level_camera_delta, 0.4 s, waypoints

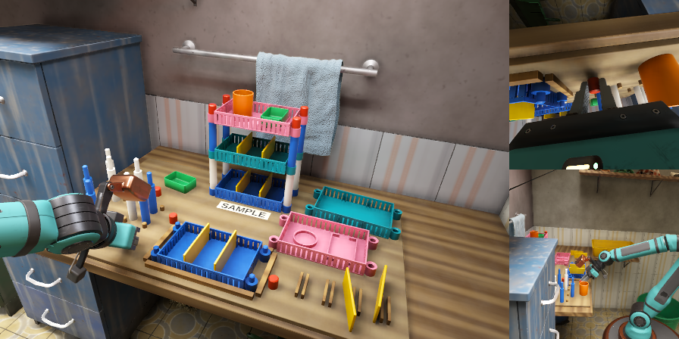R -267 526 598, 11 73 67, -99 0 16, 20. Camera 563, 2 48 88, 100 -5 0

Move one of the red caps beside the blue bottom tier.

R500507501500500500490
